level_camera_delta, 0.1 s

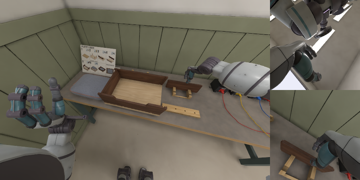R 463 549 584, 0 100 -1, 25 1 97, 36, tips 22 30 153, 34 86 154, 9 86 155. L -264 194 172, 14 -84 53, -22 49 84, 69, tips 21 -13 153, 34 -103 154, 9 -103 154. Base. Head 5 50. Camera 1526, 0 77 64, 100 0 0

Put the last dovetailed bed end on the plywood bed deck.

R499518501500500500501t500500500i500501500m500500500 L500500500500500500499t500499500i500500500m500500500 B500500500 E500500
